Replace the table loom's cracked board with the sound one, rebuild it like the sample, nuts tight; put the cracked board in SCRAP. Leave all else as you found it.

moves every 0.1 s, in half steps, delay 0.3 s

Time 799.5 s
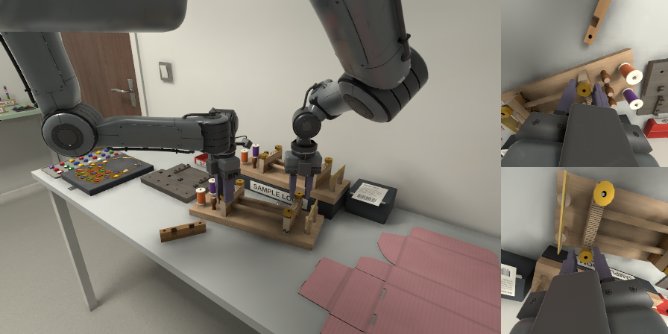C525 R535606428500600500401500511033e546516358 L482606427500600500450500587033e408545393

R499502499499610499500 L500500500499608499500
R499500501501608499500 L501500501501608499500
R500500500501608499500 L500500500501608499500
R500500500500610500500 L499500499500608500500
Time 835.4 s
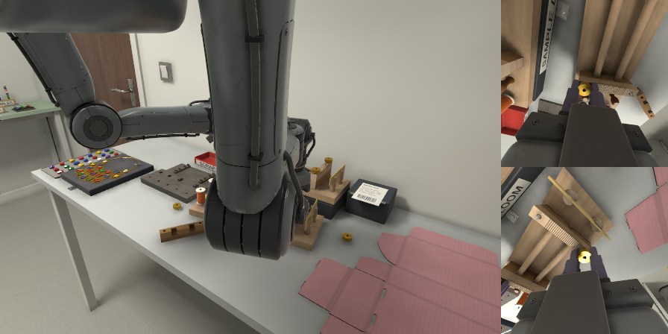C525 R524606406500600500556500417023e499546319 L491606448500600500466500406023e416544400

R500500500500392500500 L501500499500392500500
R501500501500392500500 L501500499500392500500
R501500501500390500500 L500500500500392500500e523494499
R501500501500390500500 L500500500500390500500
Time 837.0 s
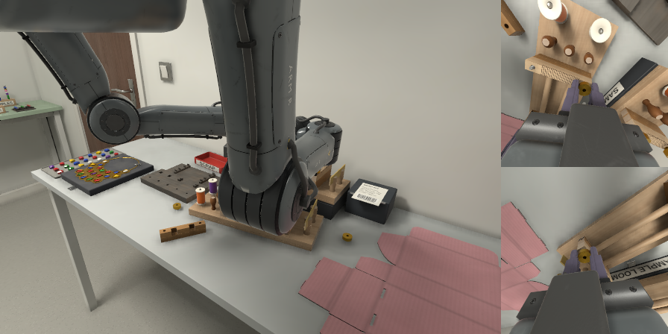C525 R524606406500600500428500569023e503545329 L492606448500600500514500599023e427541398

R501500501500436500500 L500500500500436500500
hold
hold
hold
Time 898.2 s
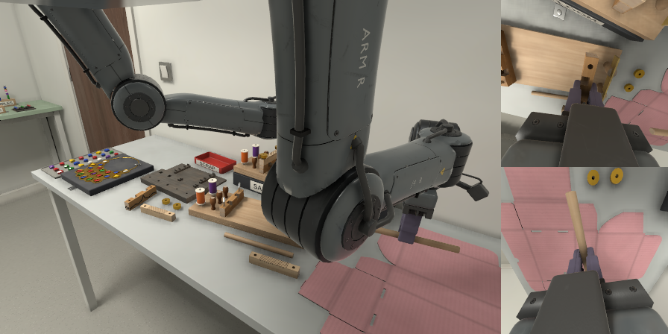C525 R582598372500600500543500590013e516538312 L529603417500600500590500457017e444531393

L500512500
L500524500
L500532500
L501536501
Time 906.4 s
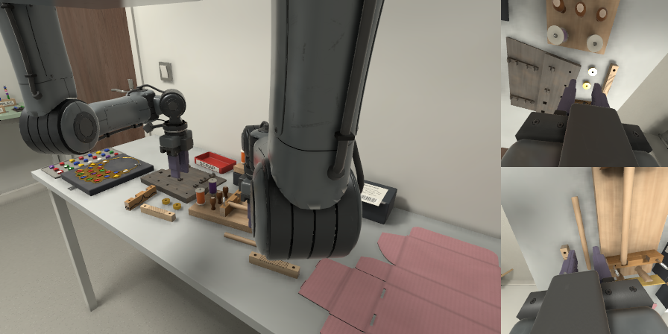C525 R504610398500600500543500590032e511539310 L446599449500600500457500410032e415538374

hold
R499500501
hold
hold
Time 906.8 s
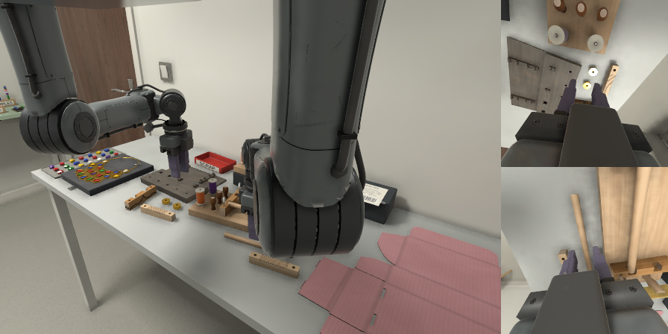C525 R504616398500600500543500590032e512538311 L446598449500600500457500410032e415538374

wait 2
R500512500
R500524500
R500532500
R499534501
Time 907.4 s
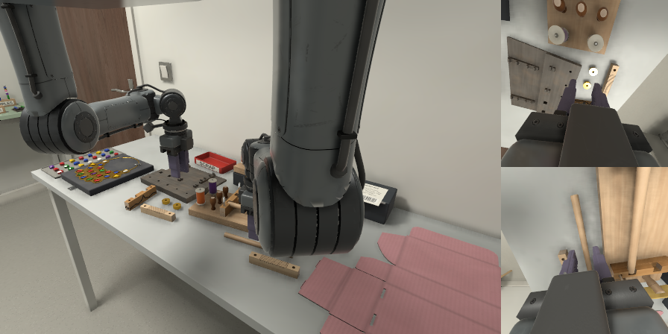C525 R504616398500600500543500590032e512538311 L446598449500600500457500410032e415538374

R500530500
R500524500
R500514500
hold
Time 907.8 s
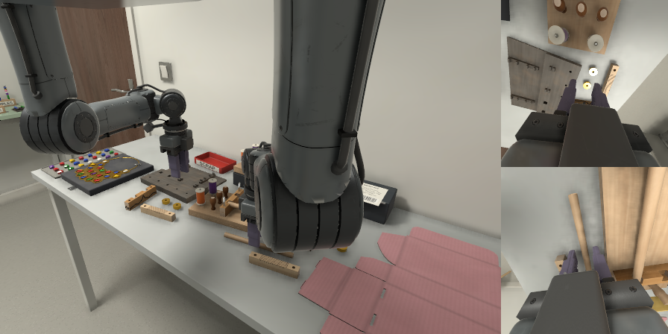C525 R504622398500600500543500590032e512538313 L446598449500600500457500410032e415538374

hold
R500500500500500500468
hold
hold
hold
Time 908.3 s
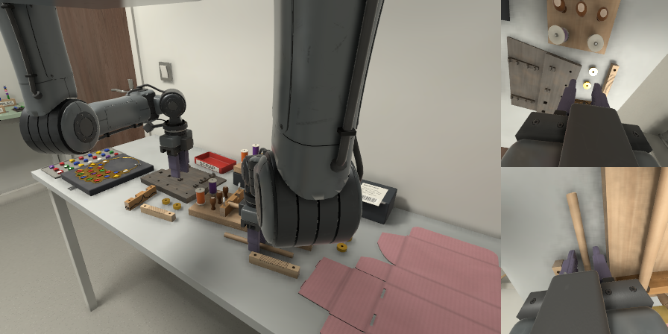C525 R504626398500600500543500590032e512538314 L446598449500600500457500410032e415538374

hold
hold
hold
hold
hold
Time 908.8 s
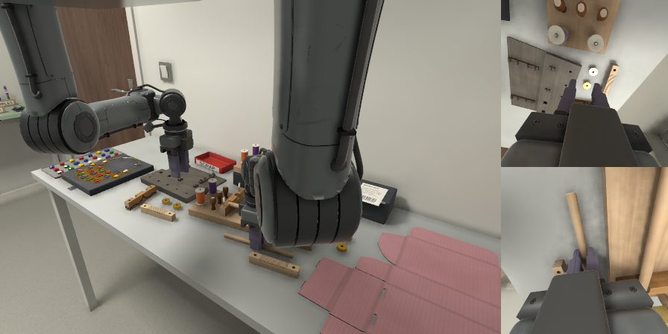C525 R504626398500600500543500590013e512538314 L446598449500600500457500410032e415538374

Re510498504
Re520498508
Re523498507
R501492499
R500474500
R497450500
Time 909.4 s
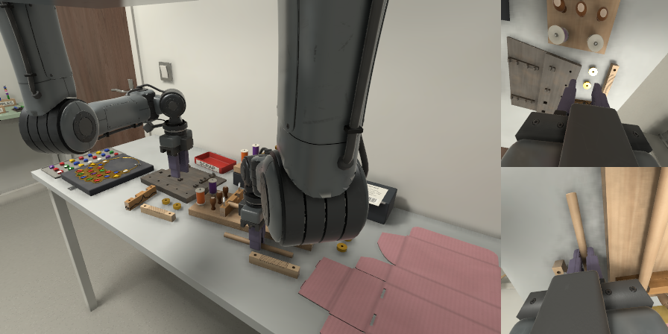C525 R504626398500600500543500590013e515538315 L446598449500600500457500410032e415538374

R500420500
R502408510
R504418534
R510444563
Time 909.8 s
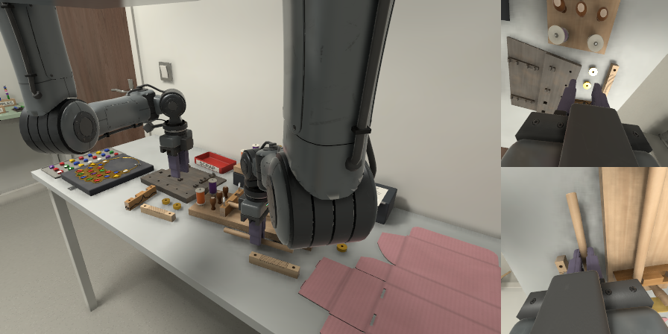C525 R504620398500600500543500590013e515538313 L446598449500600500457500410032e415538374

R517474591
R518494605
R517500610
R514502594e519464601
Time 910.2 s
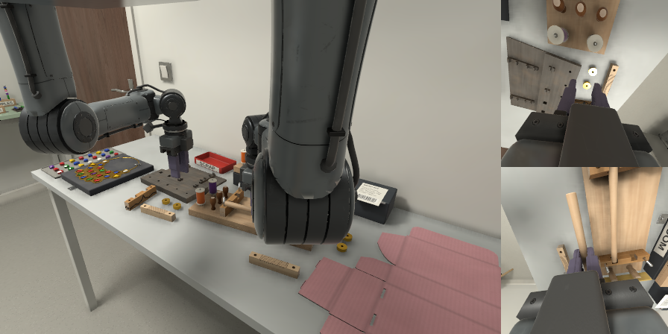C525 R505603405500600500543500590013e511538317 L446599449500600500457500410032e415538374

R510500566e519468574
R507500536e513478545
R502500513
R500500503
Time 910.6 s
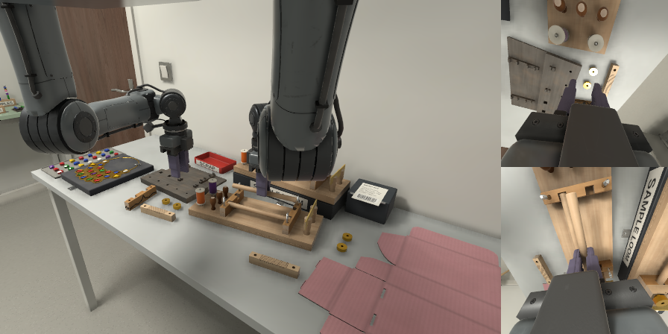C525 R509602428500600499543500590013e514531340 L446598449500600500457500410032e415538374

hold
hold
hold
hold
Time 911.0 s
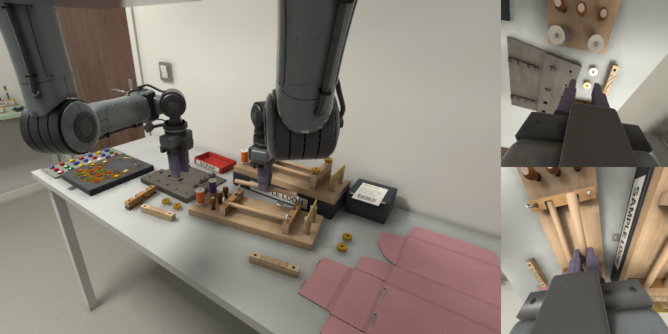C525 R510602433500600500543500590013e516528346 L446598449500600500457500410032e415538374

hold
R501512499
R501526499
R500538500
R500542500
R500534500
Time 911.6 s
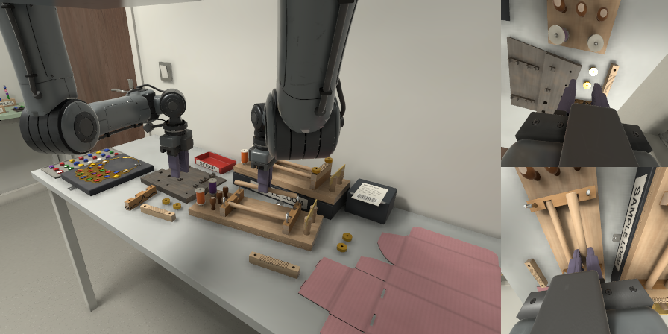C525 R510604433500600500543500590013e516528346 L446598449500600500457500410032e415538374

R500524500
R500518500
R500514500
R500512500
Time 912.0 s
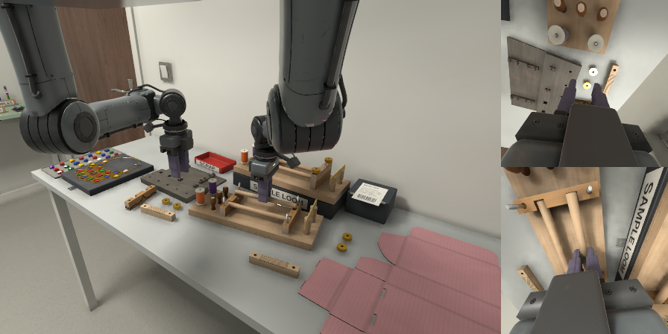C525 R510612433500600500543500590013e517527349 L446598449500600500457500410032e415538374

R499512501
hold
R500502500
hold
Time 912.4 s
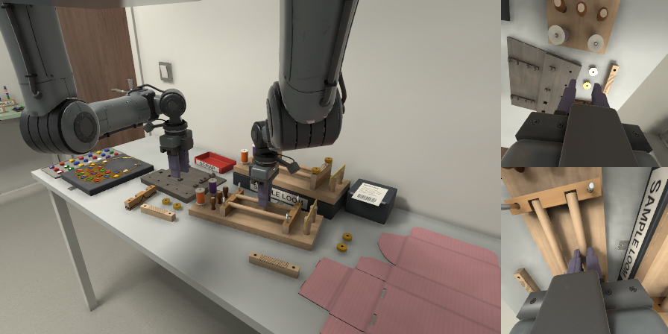C525 R510615432500600500543500590013e517526350 L446598449500600500457500410032e415538374

hold
R500502500500500500515
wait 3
R500500500
hold
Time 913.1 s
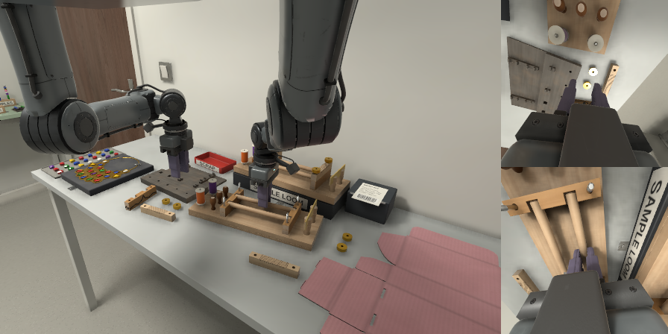C525 R510616433500600500543500590013e517525351 L446598449500600500457500410032e415538374

R500490500 L499500499
R500474500 L496502496
R498450496 L490506491
R499422489 L484510485
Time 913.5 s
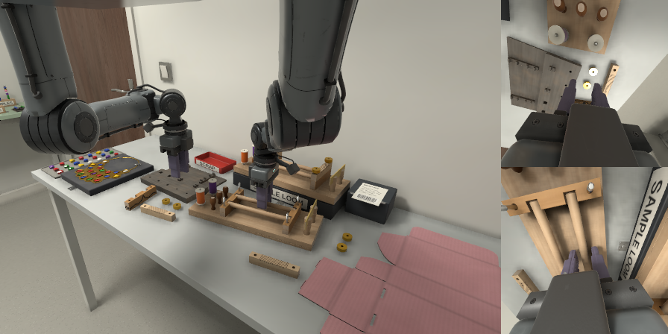C525 R510616433500600500543500590028e517525351 L446598449500600500457500410032e415538374

R502430462500500500504 L478512477
R508466423 L473516473
R509494395 L467520465
R509502386 L464520465
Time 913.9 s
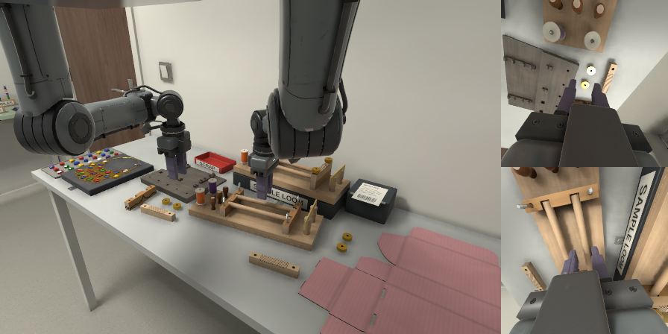C525 R510605432500600500543500590028e516529345 L443600447500600500457500410032e412538373

R507502388 L466520466
R506502389 L466524466
R506504389 L470530470
R507508391 L478536480
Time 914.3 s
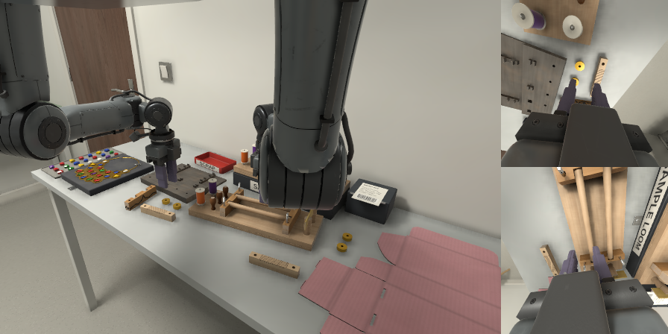C525 R511600412500600501543499590032e513537324 L437603440500600500457500410032e403537368

R506528411 L488538489
R504564442 L494534495
R504576471 L497526500
R504560490 L500516503
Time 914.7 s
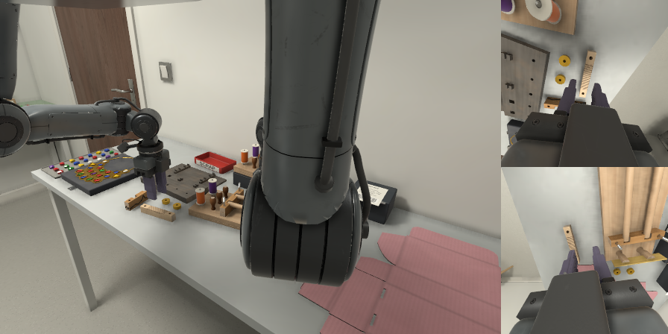C525 R513601387500600501543499590032e509538300 L430610434500600500457500410032e387534367

R500534497 L501508501
R500514500
hold
L500500500
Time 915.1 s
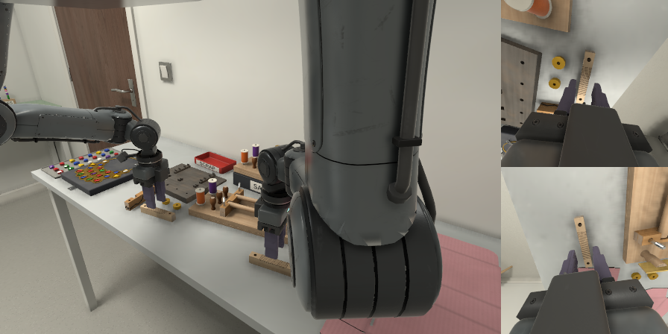C525 R513615379500600500543500590032e519537294 L429616434500600500457500410032e381532371

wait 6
R499500501
hold
R499500501
hold
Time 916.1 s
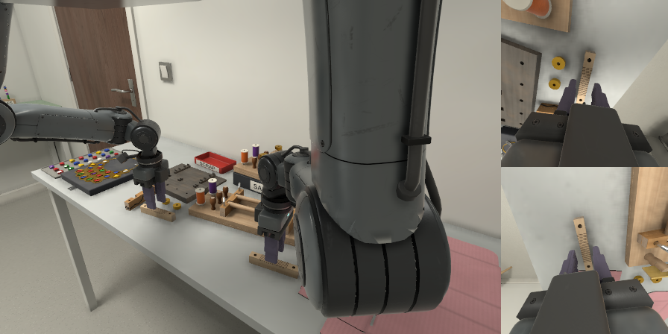C525 R513616379500600500543500590032e520537294 L429616434500600500457500410032e380532371

hold
R500510500 L500510500
R500522500 L500522500
R501530501 L499530501
R501532501 L499532501
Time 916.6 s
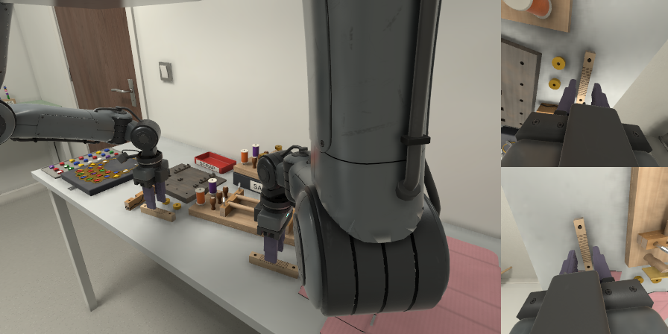C525 R513616379500600500543500590032e520537295 L429616434500600500457500410032e380532371

R500528500 L500528500
R501522499 L500522500
R500512500 L500512500
hold
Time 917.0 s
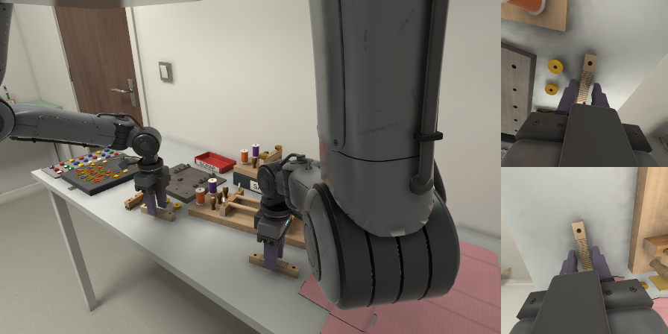C525 R513622379500600500543500590032e523537297 L429622434500600500457500410032e378532375

hold
R500500500500500500468 L500500500500500500468
hold
hold
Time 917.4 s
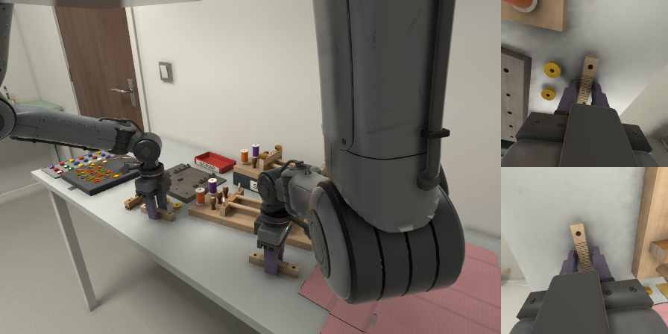C525 R513625379500600500543500590032e524537298 L429625434500600500457500410032e377531376

hold
hold
hold
hold
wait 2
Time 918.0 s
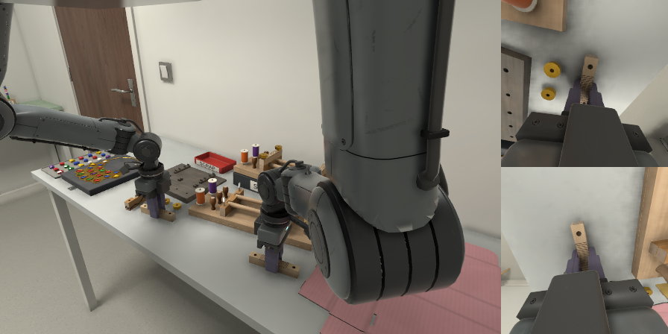C525 R513625379500600500543500590017e524537298 L429625434500600500457500410017e377531376

hold
R500484500 L500484500
R500466500 L503466500
R506442497 L515442492
R513420495 L529422486499500499500
R522410496499506501500 L542416484499496499500
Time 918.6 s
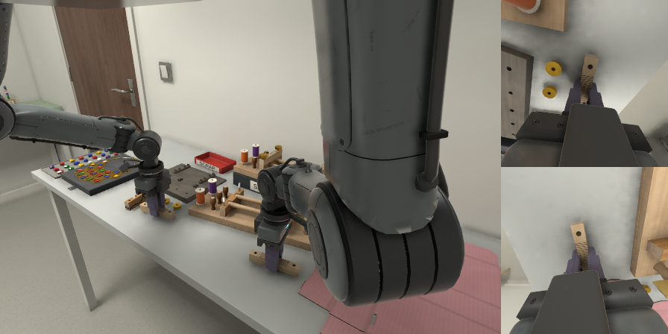C525 R513623379500600500543500590017e523537297 L429623434500600500457500410017e377531376

R530416506497520500500 L549420488500486500500
R543450531499550499500 L558448504500456503500
R552482556499578499500 L569478522499424501500
R554496568500590500500 L572494533500410500500
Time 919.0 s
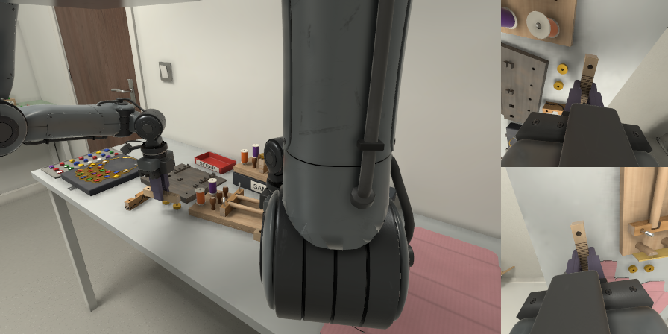C525 R517606379499600500547500589017e513538293 L436606431501600500459500409017e388534365

R553498570501590499500 L570498533500406500500
R553500567501590499500 L567500531500406500500
R553500567500592500500 L568500532500408500500
R551500566500588500500 L565498532501410499500
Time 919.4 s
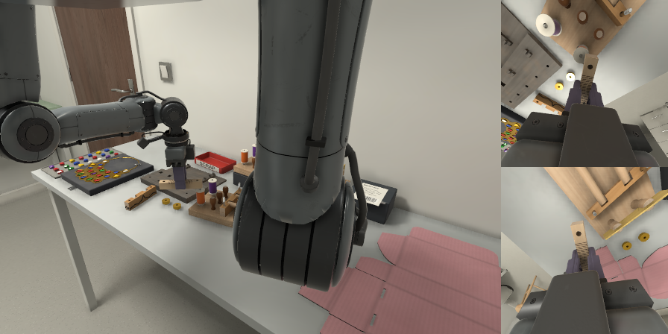C525 R528601391499600500588501548017e508539303 L451601436500600500515500401017e403537364

R547498561501582499500 L561498531501414499500
R536498544501562499500 L546500520500436500500
R524500527500538500500 L529500513500460500500
R510500512500518500500 L513500506500480500500
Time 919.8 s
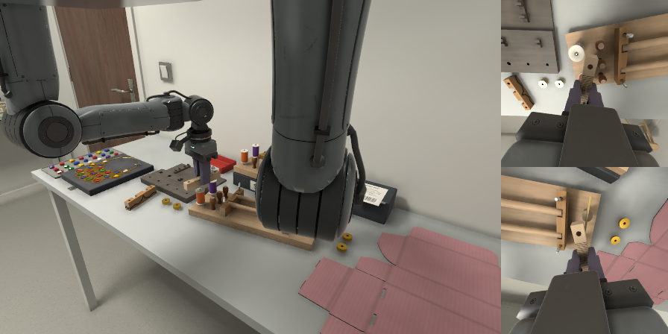C525 R539601405499600500598501482017e513538317 L466601442500600500576500435017e407538373

hold
hold
hold
hold
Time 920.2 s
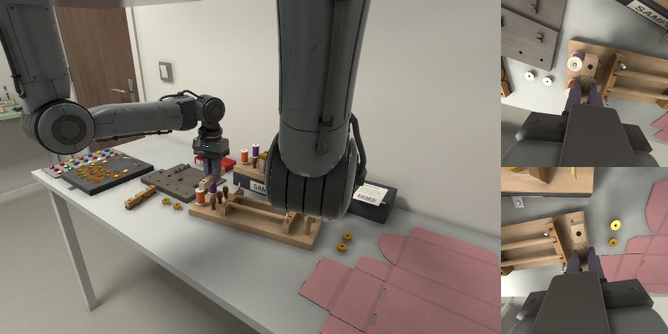C525 R544601410500600500590500457017e516536325 L471601445500600500590500457017e411539379

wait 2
R483502506 L515500492
R468502514 L530500484
R450500522 L547500478
R440500527 L560502473
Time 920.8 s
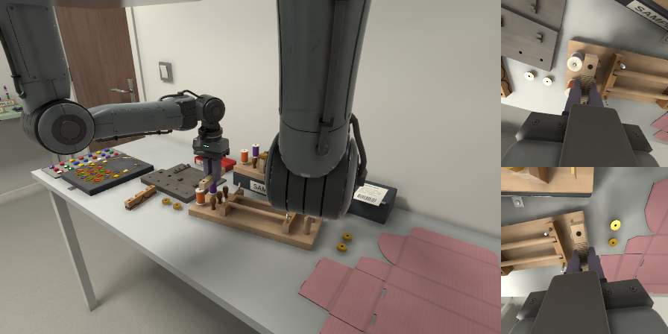C525 R544601410500600500590500457017e516536324 L471601445500600500590500457017e411539379

R447506525 L553506475
R463510517 L537510483
R479514508 L519514491
R493516502 L506516497
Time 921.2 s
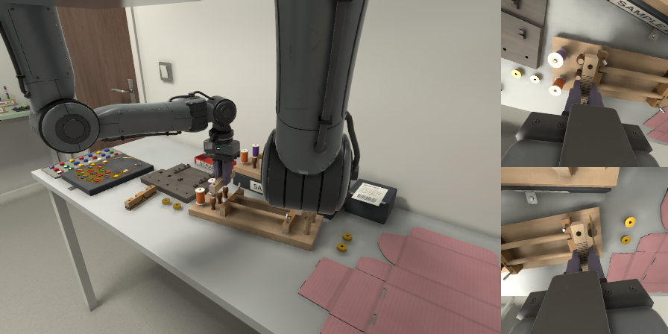C525 R534602415500600500591500458017e514536327 L481602440500600500590500457017e413539381

R500516500 L500516500
R500512500 L500514500
R500508500
hold
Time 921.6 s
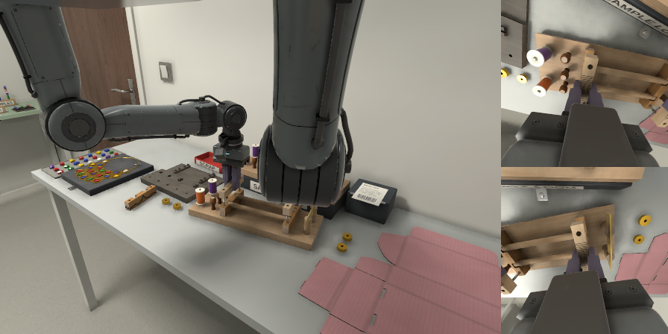C525 R529605417500600500590500457017e514535329 L486605437500600500590500457017e415538383

hold
hold
R500514500 L500514500
R500526500 L500528500
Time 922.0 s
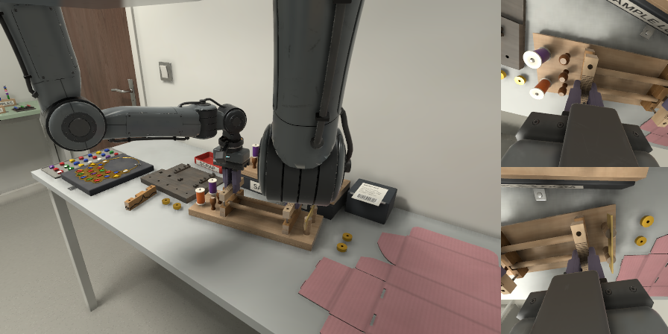C525 R529607417500600500590500457017e514535329 L486606437500600500590500457017e415538384

R500526500 L500528500
R500520500 L500520500
R500512500 L500510500
hold
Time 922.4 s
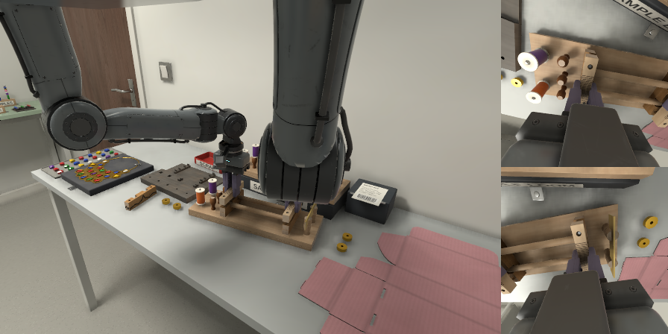C525 R529610417500600500591500457017e514535330 L486610437500600500590500457017e415538384

hold
R500502500500500500515 L500502500500500500515
hold
hold
hold
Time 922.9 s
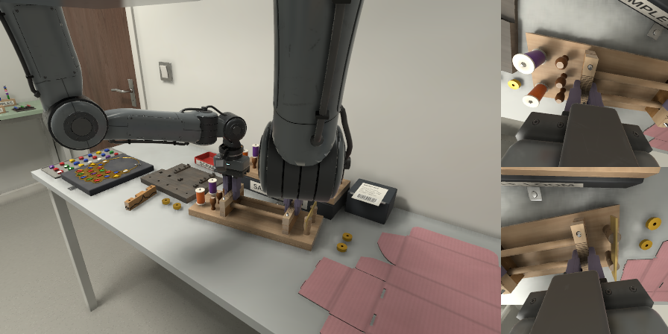C525 R529612417500600500591500458017e514535330 L486612437500600500590500457017e415538385

hold
hold
R500500500
hold
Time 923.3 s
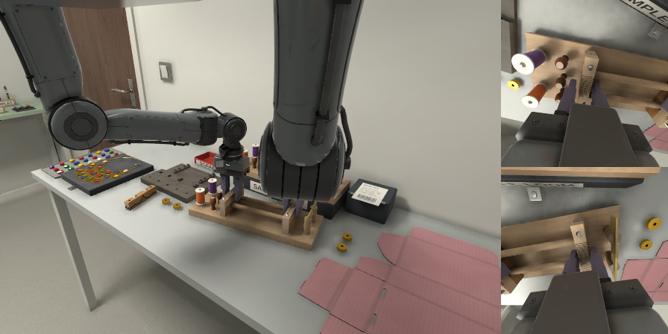C525 R529612417500600500591500457031e514535330 L486612437500600500590500457032e415538385

R500494500 L500492500
R500482500 L500478500
R504462498 L493460502
R508440497 L482442502
R529446492500502500504 L456448504500500500504
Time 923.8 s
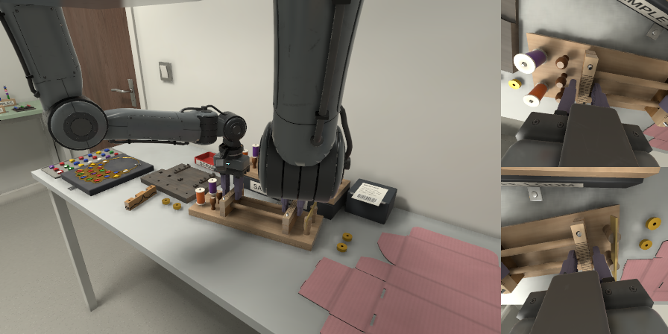C525 R529611417500600500591500458032e514535330 L486611437500600500590500457032e415538385

R561474480 L425474508
R582494472 L404496510
R588500472 L401502510
R586500473 L403500512
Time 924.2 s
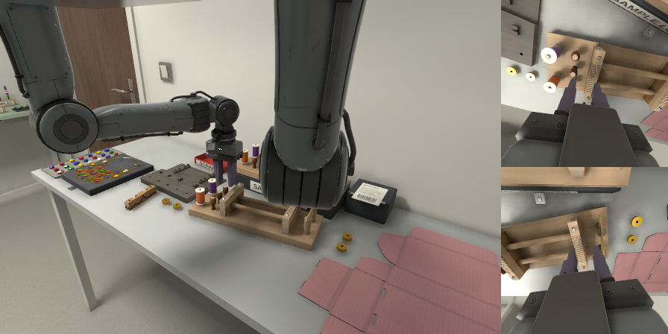C525 R534601416500600501590500457032e514536328 L479600439500600500590500457032e412539380

R588500475499498499500 L403500512
R580514475 L406512512
R564540480500500500500 L417532511
R542562487 L439556507
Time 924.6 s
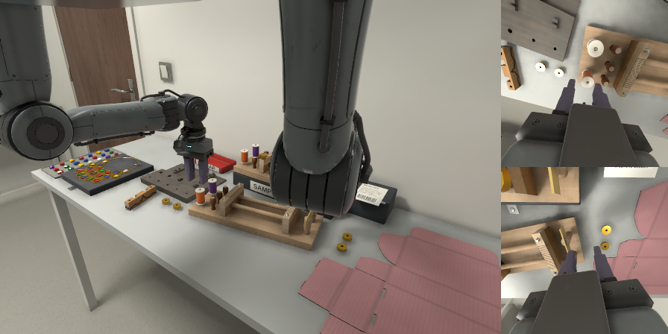C525 R553600409500600500590500457036e518536326 L457600441500600500590499457036e405538370

R518574495 L473576503
R504568498 L493574502
R500548500 L500554503
R500526500 L500530500
